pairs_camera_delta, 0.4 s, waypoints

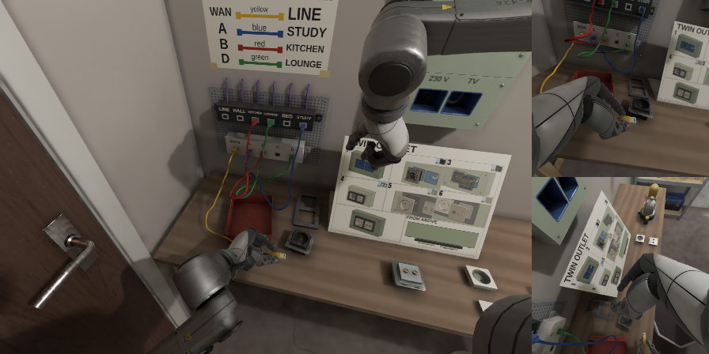R 203 -57 515, -28 22 93, 82 55 11, 11, tips 15 31 134, 16 70 135, 7 47 80, -11 44 71. L 19 201 618, 70 47 55, 13 67 -73, 2, tips 16 -37 134, 19 -62 135, 7 -49 67, -11 -47 60. Base. Head -17 41. Camera 1424, 0 -76 -65

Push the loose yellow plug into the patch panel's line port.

R: position x=+0 y=+0 z=+0 grip=-1 thumb thumb_x=+0 thumb_y=-1 thumb_z=+0 index index_x=+0 index_y=+0 index_z=+0 middle middle_x=+0 middle_y=+0 middle_z=+0 ring ring_x=+0 ring_y=+0 ring_z=-1 | L: position x=-80 y=-51 z=-17 rotation rx=-1.1 ry=-9.9 rz=-9.3 grip=-2 thumb thumb_x=+5 thumb_y=-32 thumb_z=-14 index index_x=+5 index_y=+31 index_z=-16 middle middle_x=+0 middle_y=+1 middle_z=+1 ring ring_x=+0 ring_y=+1 ring_z=+0 | base forward=+0 left=+0 turn_left=+0.0
